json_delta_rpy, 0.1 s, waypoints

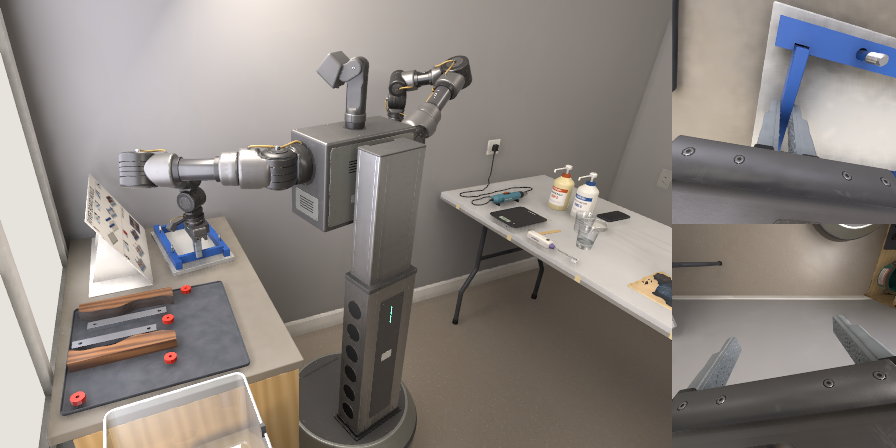R 364 -505 300, 0 0 -100, 0 100 0, 110. L 406 393 51, 0 0 -100, 100 -9 0, 11. Base. Camera -939 873 869, 69 -57 -45, -62 -78 4

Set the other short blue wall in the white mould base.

{"right": {"position": {"x": 0.1, "y": 0.2, "z": 0.6}}, "left": {"position": {"x": 0.0, "y": 0.0, "z": -8.0}, "grip": 0.00}, "base": {"forward": 0.5, "left": 0.0, "turn_left": 0.0}}
